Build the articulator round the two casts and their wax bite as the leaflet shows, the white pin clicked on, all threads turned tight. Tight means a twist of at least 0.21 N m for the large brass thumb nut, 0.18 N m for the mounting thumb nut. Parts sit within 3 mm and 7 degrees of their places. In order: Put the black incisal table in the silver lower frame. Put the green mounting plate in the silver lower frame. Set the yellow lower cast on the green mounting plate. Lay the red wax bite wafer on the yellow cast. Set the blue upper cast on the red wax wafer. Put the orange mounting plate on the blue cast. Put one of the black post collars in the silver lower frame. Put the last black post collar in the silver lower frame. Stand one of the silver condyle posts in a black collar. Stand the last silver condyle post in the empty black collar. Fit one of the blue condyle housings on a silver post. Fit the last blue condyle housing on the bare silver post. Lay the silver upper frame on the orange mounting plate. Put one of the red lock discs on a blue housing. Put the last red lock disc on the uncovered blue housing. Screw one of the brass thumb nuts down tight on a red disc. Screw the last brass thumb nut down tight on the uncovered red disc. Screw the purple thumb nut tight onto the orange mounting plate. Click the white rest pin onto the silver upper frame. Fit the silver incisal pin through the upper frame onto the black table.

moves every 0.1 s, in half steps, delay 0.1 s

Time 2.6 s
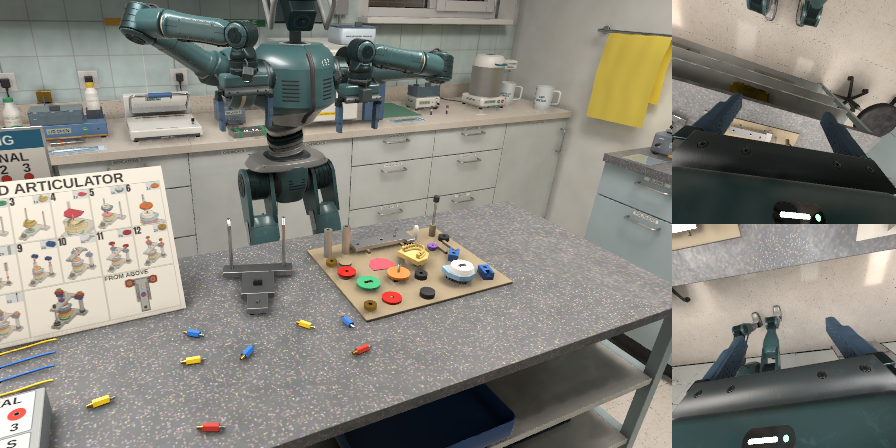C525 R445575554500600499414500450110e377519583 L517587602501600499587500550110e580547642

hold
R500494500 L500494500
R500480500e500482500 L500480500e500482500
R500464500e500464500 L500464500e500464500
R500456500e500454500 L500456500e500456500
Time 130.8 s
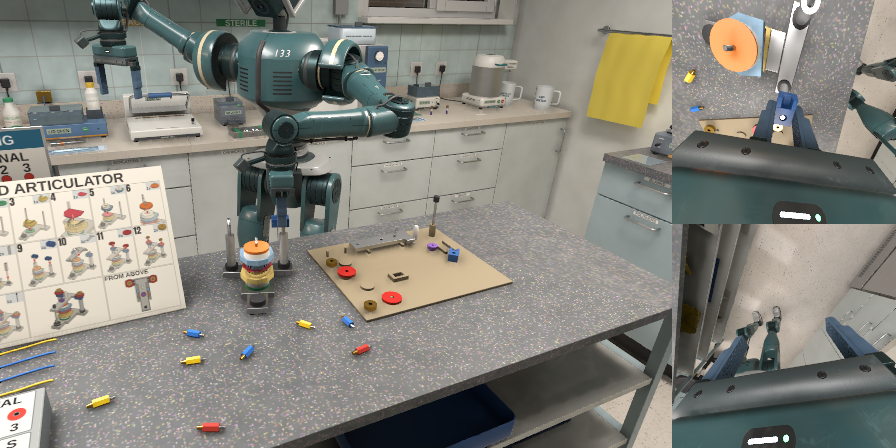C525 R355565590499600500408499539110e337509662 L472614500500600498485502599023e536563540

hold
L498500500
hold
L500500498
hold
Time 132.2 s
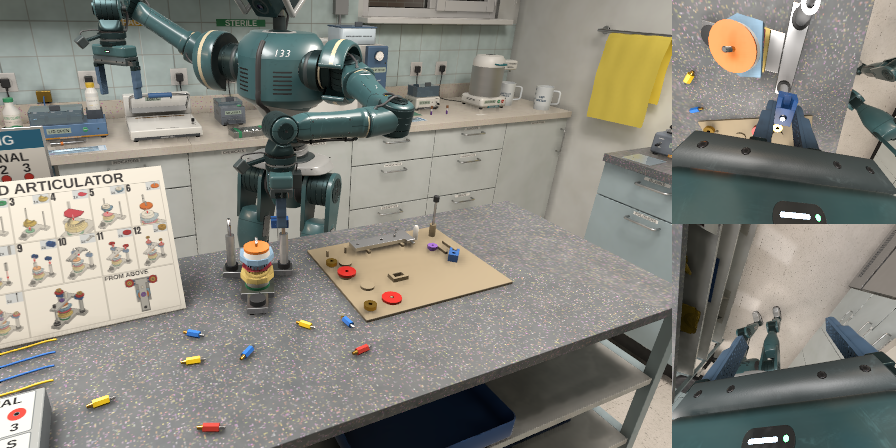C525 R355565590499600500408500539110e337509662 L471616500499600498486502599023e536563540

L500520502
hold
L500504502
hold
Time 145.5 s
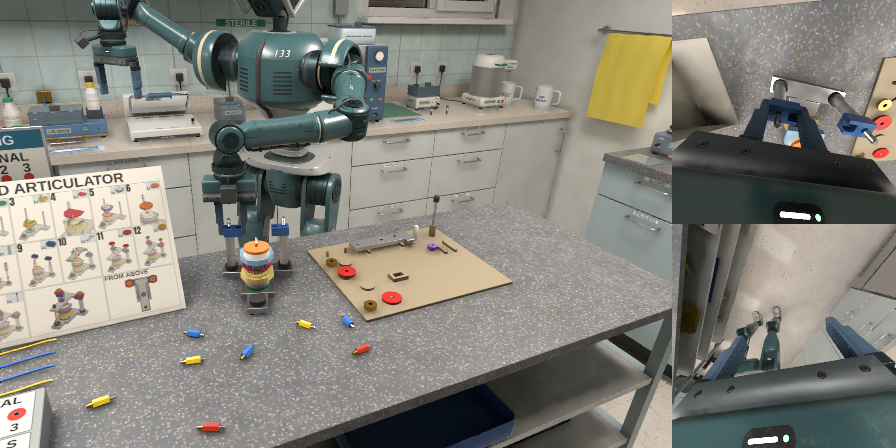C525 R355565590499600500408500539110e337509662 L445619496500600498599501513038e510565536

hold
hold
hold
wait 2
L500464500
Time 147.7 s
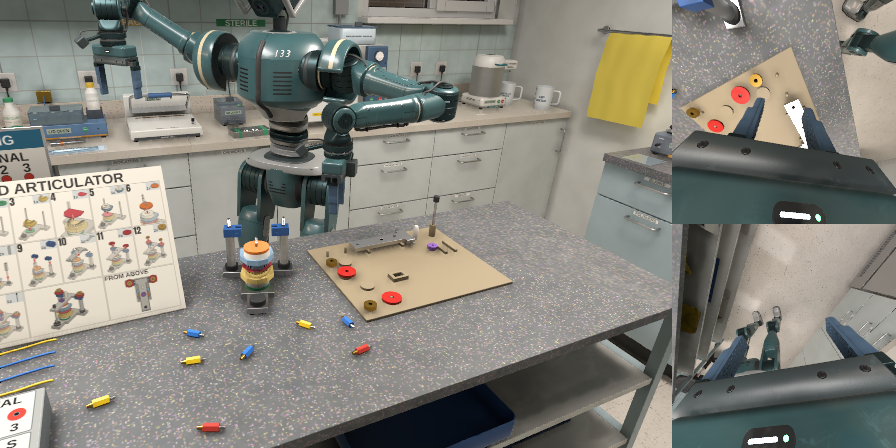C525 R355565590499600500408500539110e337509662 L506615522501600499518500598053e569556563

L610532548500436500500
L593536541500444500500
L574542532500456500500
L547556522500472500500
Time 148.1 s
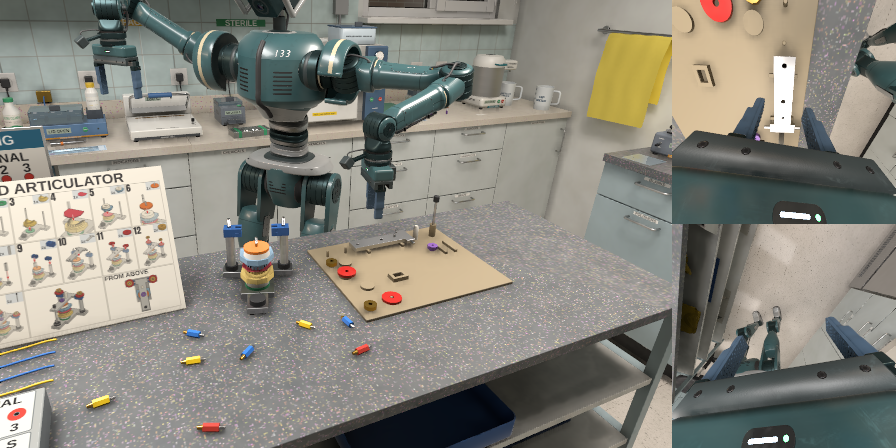C525 R355565590499600500408500539110e337509662 L528622532500600500471500596053e581547583

L526566512500486498500
L512558504
L504542501500498500500
L500522500
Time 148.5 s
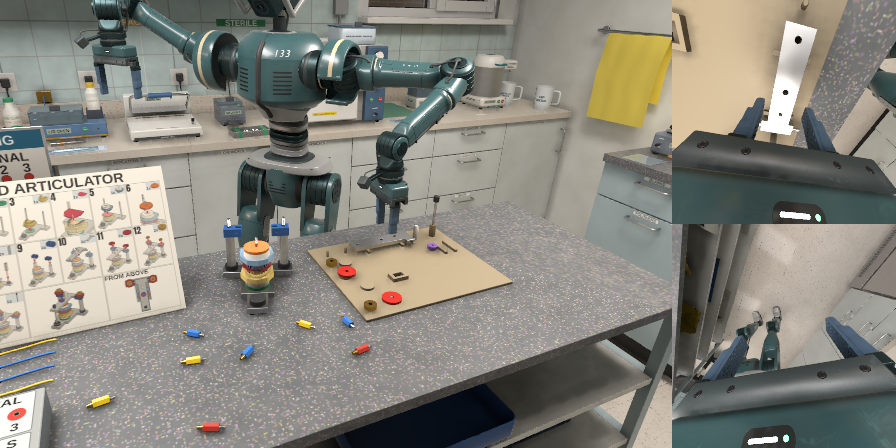C525 R355565590499600500408500539110e337509662 L535635535501600500458500591053e581546584

hold
hold
hold
hold
L500522500
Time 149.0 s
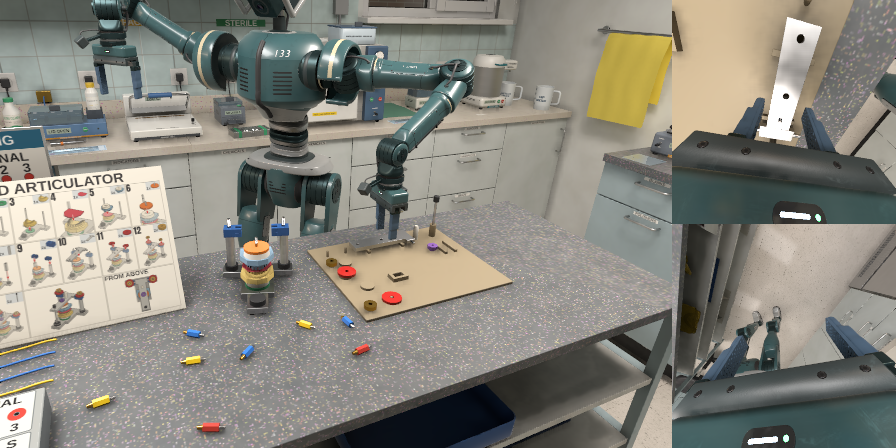C525 R355565590499600500408499539110e337509662 L535638535500600500458500591053e581546583

L502542502
L502534502
L500512500
hold
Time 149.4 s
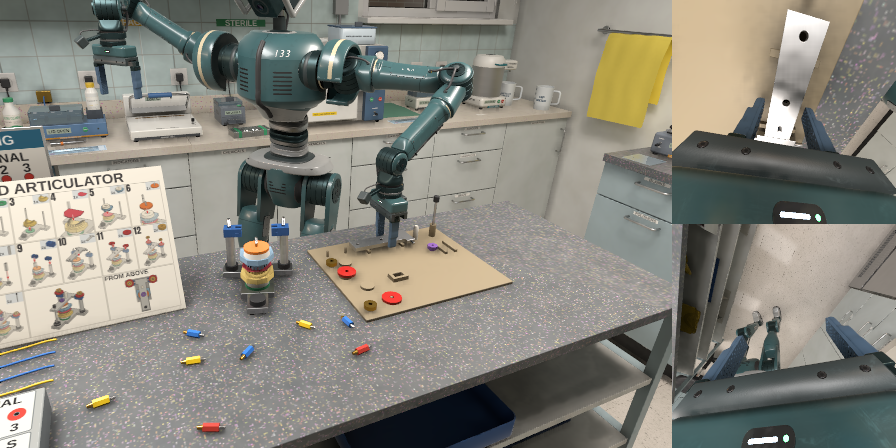C525 R355565590499600500408499539110e337509662 L536643535500600500458500591053e580548581

hold
L500500500500500500460
L500500500500500500460
L500500500500500500460
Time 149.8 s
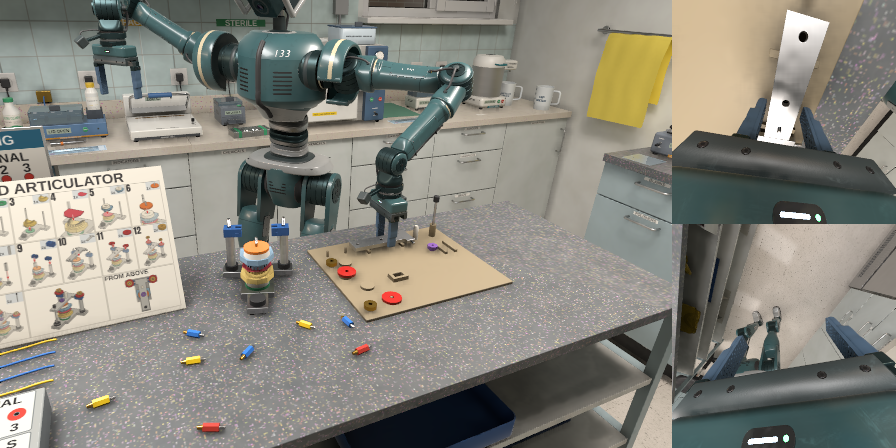C525 R355565590499600500408499539110e337509662 L535644535500600500458500591043e580548581

L500500500500500500461
hold
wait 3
L496462497500498500500
L489426492500492500500
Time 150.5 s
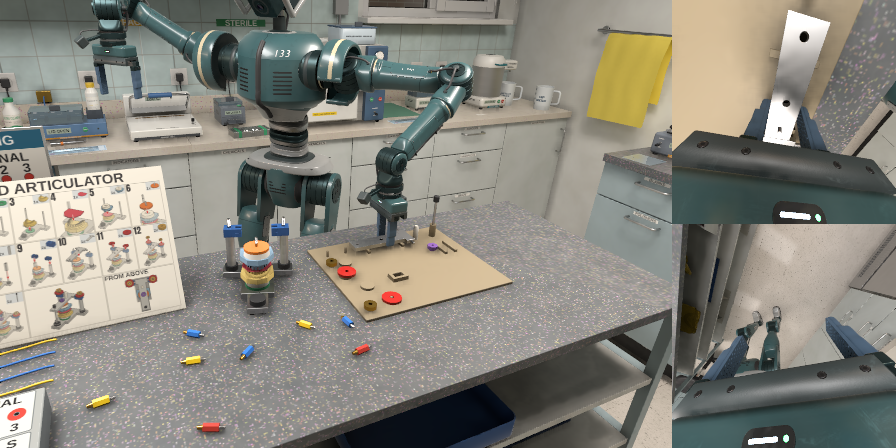C525 R355565590499600500408499539110e337509662 L535643535500600500457500590037e580548582

L469416479500480500500
L445428465500466500500
L419440447500450500500
L401446434500438500500
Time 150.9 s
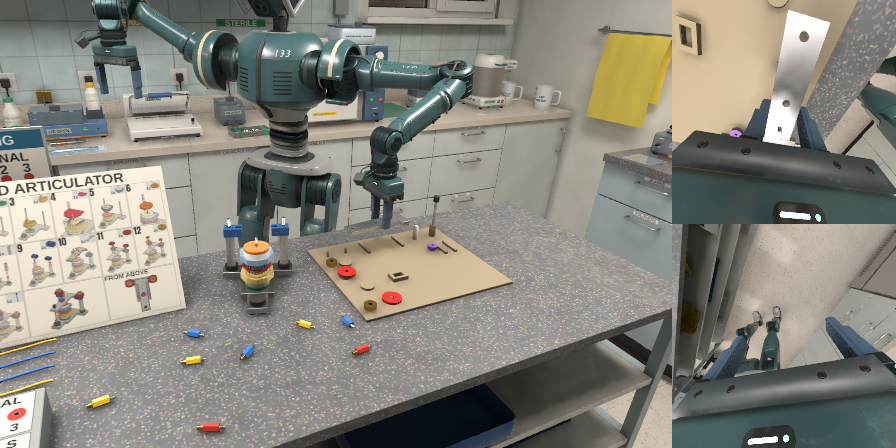C525 R355565590499600500408499539110e337509662 L527627530500600500441500581037e578550578

L392448428500432500500e437546401
L389448430500430500500
L389448430498428500500
L389450430498428500500
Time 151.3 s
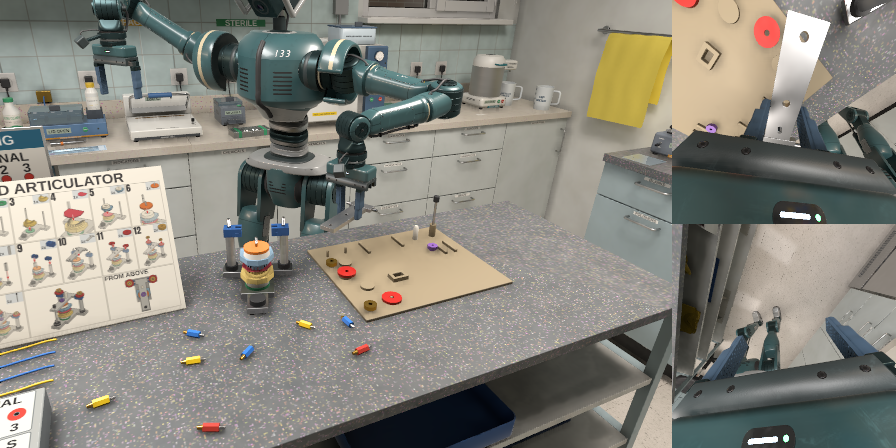C525 R355565590499600500408499539110e337509662 L507617517500600501413500549037e568557562

L395450433498434500500
L408456441500442500500
L427464452500452500500
L445474465498464500500
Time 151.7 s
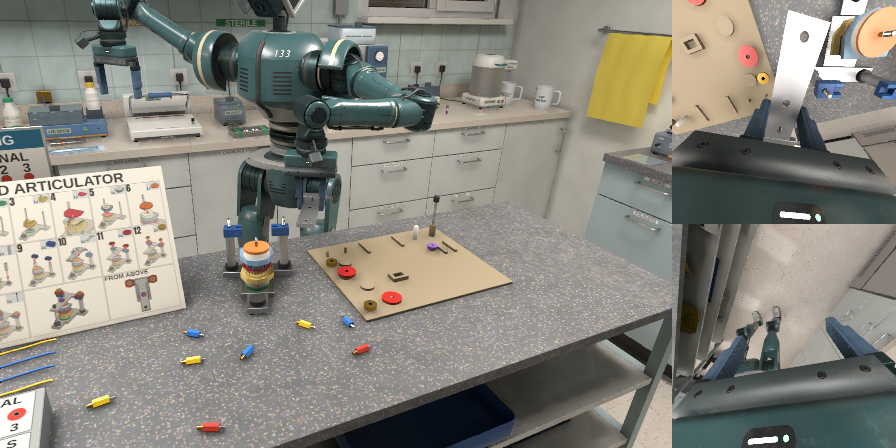C525 R355565590499600500408499539110e337509662 L486606504500600501400500503037e548560546

L471486481498480500500
L491494495
L500498500
hold
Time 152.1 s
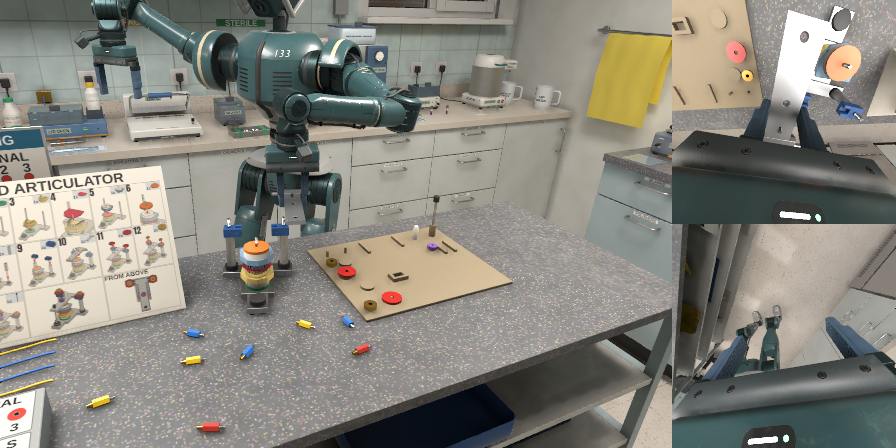C525 R355565590499600500408499539110e337509662 L478603499500600501401500485037e540560541

B501500500
B509496500
B522489499
B535482499
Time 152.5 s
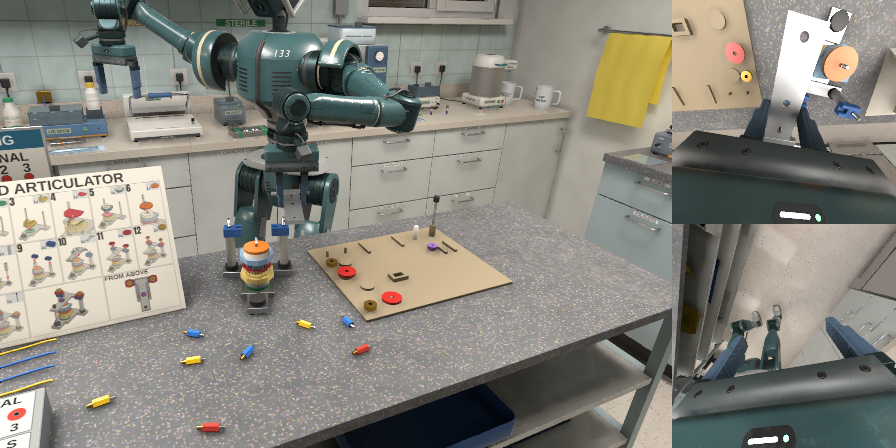C525 R353564588499600499408499539110e334509660 L476602497499600500401499486037e537560539

B542478499
B539480499
B529485499
B514493499
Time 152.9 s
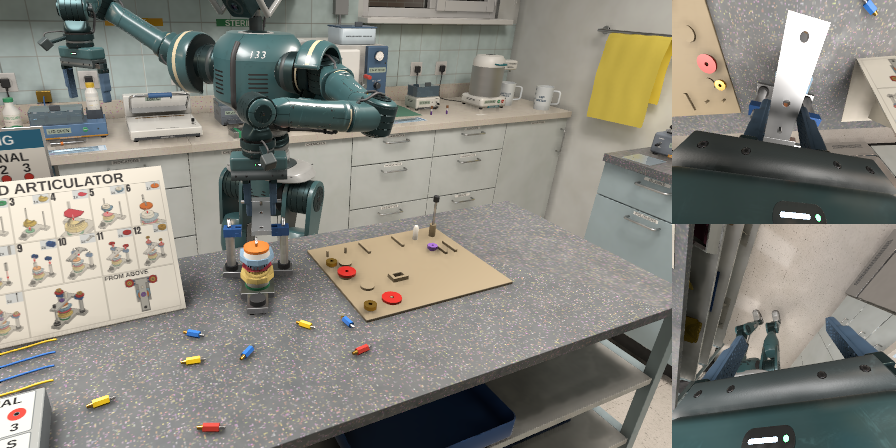C525 R338565576500600500408500539110e323509651 L461603485500600501401500486037e525560529

hold
hold
hold
hold
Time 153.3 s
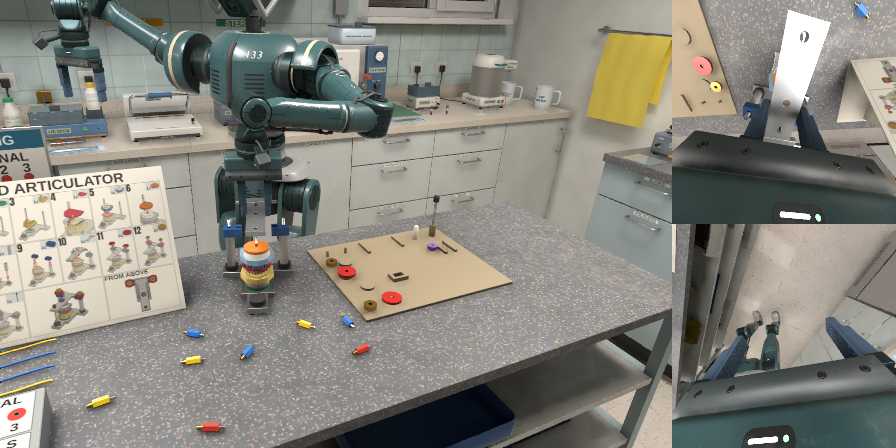C525 R338565576499600500408499539110e320509648 L460603485500600501401500486037e522560526

hold
hold
hold
L501510496
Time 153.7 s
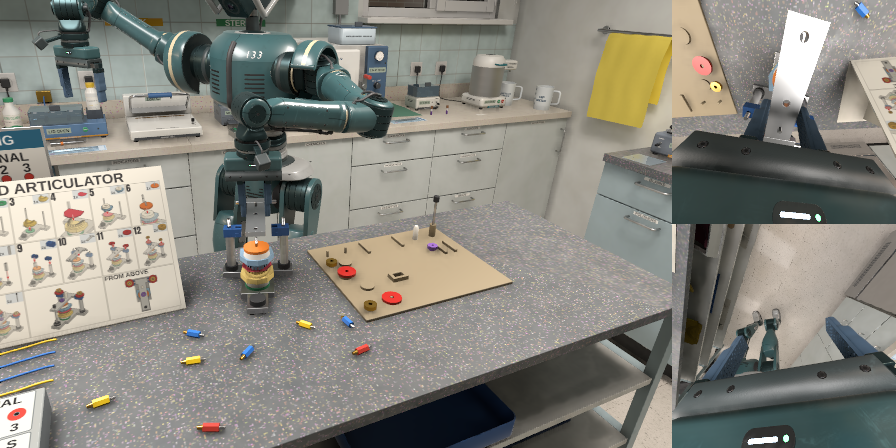C525 R338565576499600500408499539110e320509649 L460603485500600501401500486037e522560526

L500522490
L499530492
L498530498498500502500
L500518500
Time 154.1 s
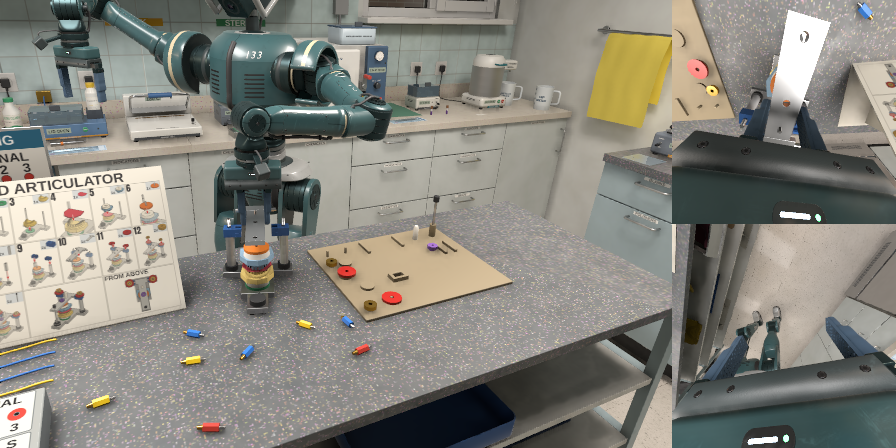C525 R338565576499600500408499539110e320509648 L460608483500600501401500486037e521561526

hold
hold
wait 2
L500502500
L500506500
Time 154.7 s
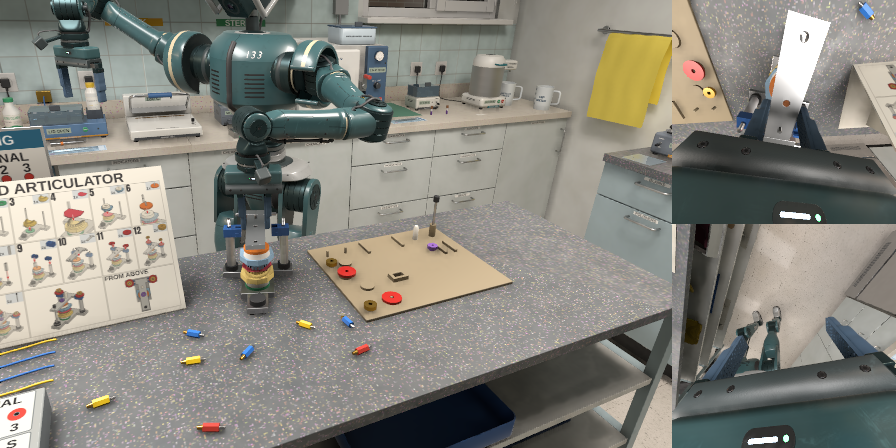C525 R338565576499600500408499539110e320509648 L460609483499600500401499486037e522562527

L500510500502502498500
L500510500
L500510500
L500510500
